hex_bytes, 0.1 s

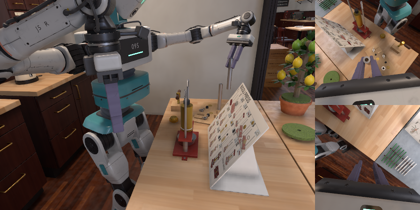R -110 222 414, 0 100 0, 29 0 -96, 42. L 378 260 1056, -39 87 -30, -61 0 79, 20. Base. Camera 571, -2 41 91, 100 6 0

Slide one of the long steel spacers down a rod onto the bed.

800800800800800800AC094C802822800800800FF5800800800
